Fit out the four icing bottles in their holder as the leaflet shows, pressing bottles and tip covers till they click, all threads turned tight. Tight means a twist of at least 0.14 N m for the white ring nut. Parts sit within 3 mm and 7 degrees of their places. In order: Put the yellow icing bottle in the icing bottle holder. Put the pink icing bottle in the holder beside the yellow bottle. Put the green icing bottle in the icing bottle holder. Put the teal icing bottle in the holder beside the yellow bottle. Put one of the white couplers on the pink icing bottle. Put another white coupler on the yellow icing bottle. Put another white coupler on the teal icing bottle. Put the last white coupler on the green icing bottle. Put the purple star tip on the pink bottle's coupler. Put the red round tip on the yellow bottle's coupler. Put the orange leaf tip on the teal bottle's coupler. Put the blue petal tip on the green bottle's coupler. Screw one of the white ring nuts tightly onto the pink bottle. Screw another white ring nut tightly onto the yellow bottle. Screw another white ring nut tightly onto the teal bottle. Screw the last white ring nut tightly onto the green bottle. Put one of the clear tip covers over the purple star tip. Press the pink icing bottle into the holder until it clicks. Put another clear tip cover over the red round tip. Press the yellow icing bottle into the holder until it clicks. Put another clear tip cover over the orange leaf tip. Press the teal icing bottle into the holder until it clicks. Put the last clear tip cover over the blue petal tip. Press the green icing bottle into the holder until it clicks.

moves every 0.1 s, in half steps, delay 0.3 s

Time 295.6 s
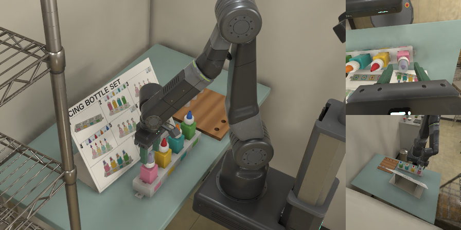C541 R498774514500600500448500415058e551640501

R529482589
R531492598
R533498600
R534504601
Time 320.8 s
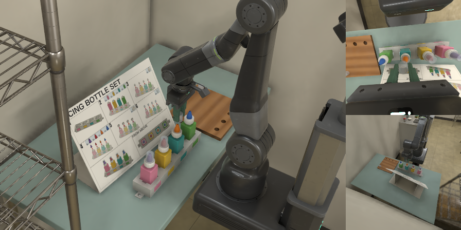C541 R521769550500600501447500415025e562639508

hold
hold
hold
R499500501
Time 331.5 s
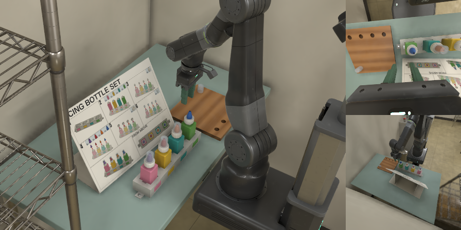C541 R531772585499600499448499415037e552644531

R528536598
R530540597
R530542597
R529544595
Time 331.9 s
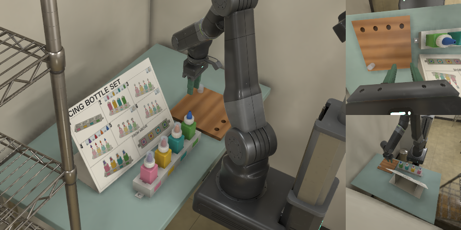C541 R537779606500600499448499415037e550652549

R526546592
R524546581
R520544568
R514534546
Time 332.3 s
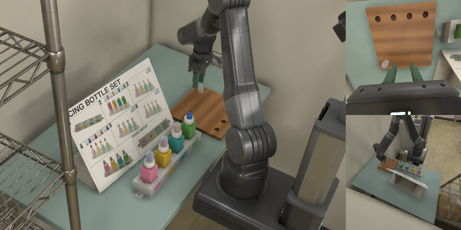C541 R543788627500600499448499415037e549663567

R508524527
R505510512
hold
R500498497
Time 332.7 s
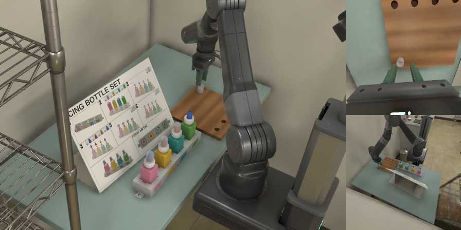C541 R547797641500600499448499415037e550672577

hold
hold
hold
hold
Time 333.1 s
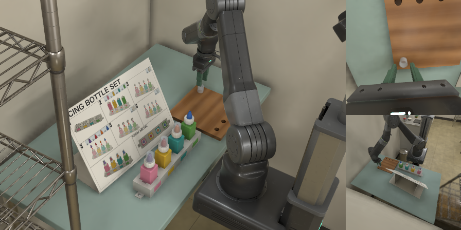C541 R547798642500600500448500415037e550672577

hold
R500498497
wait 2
R500512497
R501526499
R501530499
R501526499
R500524497
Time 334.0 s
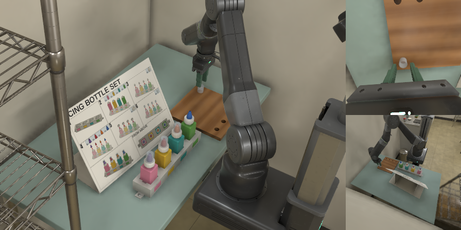C541 R547801642500600500448500415037e549674579

R500518497
R500510497
hold
hold
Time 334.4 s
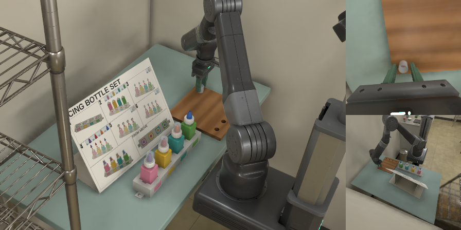C541 R547806642500600500448500415037e549677581

R501496499500500500463
hold
hold
hold
hold
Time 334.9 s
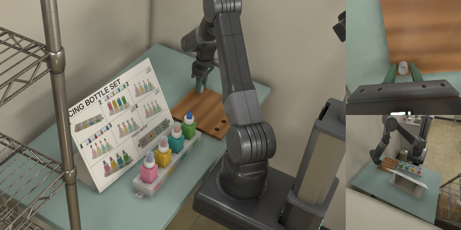C541 R547806642500600500448500415037e549677582

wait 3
R499484496
R498466491
R496446474
R493434453
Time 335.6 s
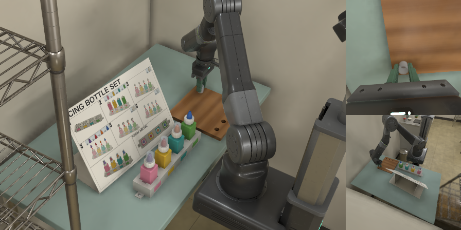C541 R547805642500600500448500415025e549676581

R487432434
R485438423
R484444415
R482448414
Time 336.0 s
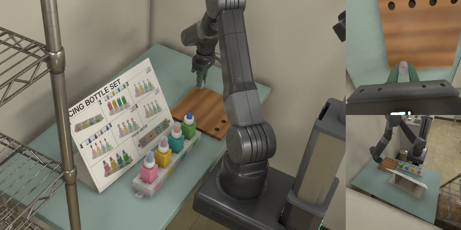C541 R545793633500600500448500415025e550666570

R482450411
R481454410
R481458407
R481462407
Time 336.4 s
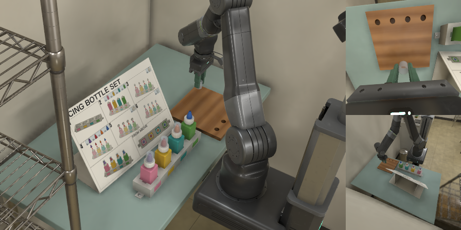C541 R542782615500600500448500415025e551654553

R481464407
R480468405
R480472403
R480478405
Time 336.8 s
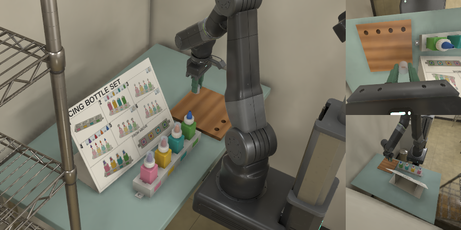C541 R537773595500600501448500415025e553645535

R482486414
R486496427
R489504448
R492506467
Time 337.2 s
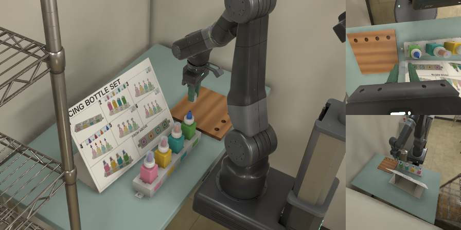C541 R533769575500600501448501415025e559640519

R497504484
hold
R500500500
hold
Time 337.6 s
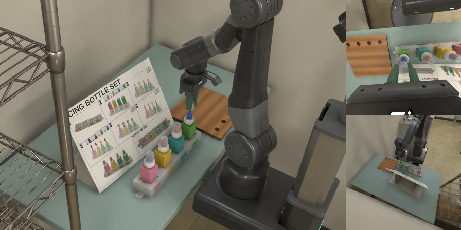C541 R532769567500600500448500415025e560640515

hold
hold
R500500500
R499500501
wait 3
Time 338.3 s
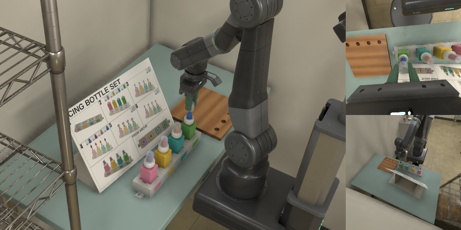C541 R532770568500600500448500415025e560640516

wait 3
R501510499
R501518499
R499528499
R499532499
R500528500
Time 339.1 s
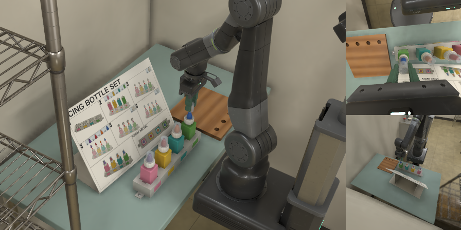C541 R532772568500600500448500415025e558640517

R501520499
R501518499
R500518500
R501516499
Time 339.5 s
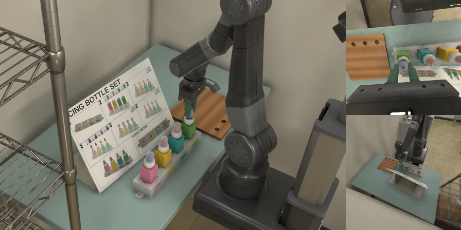C541 R532778568500600500448500415025e554642522

R501520499
hold
hold
hold
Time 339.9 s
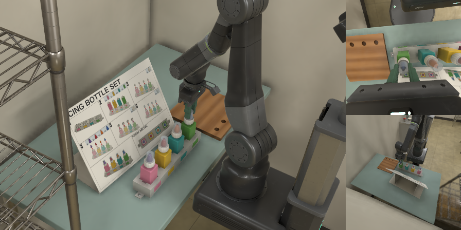C541 R532779568500600500448500415025e552642523

R500510500
R500504500
R500500500
R500496500
hold
R500496497
hold
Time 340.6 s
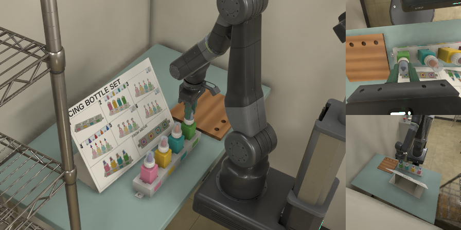C541 R532779568500600500448500415025e553642523

hold
R501496499500500500533
hold
hold
hold
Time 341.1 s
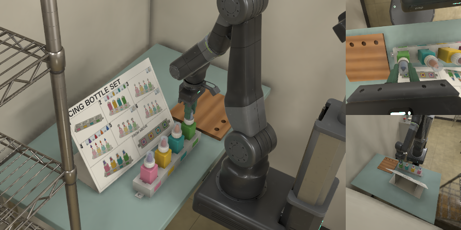C541 R532779568500600500448500415025e553642523

hold
hold
R499504499
R499516499
R500528500
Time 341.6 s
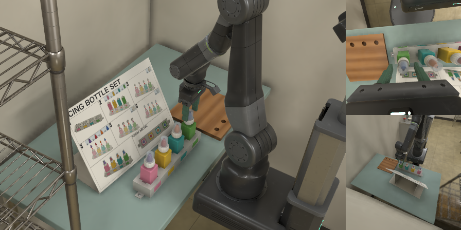C541 R532779568500600500448500415058e553642523

R500534500
R500536500
R500536500
R501534499
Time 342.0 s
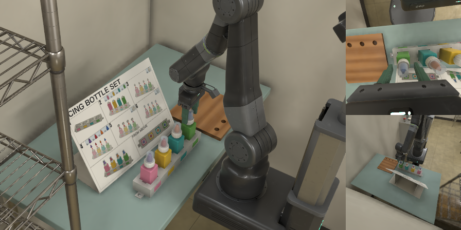C541 R532784568500600500448500415058e549644527

R500528497
R500520497
R501510499
hold
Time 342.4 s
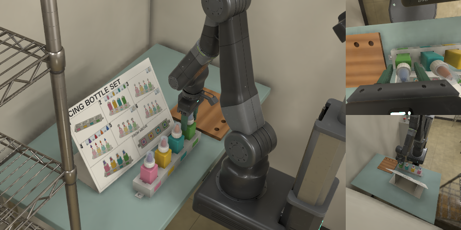C541 R531791568500600500448500415058e542647533

hold
R499500499500500500460
R499500499500500500460
R501500499500500500460
hold
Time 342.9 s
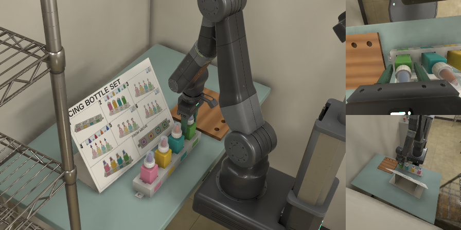C541 R531793568500600500448500415058e541648535

R501498499500500500490
R501498499500500500490
R501496499500500500490
R501490499
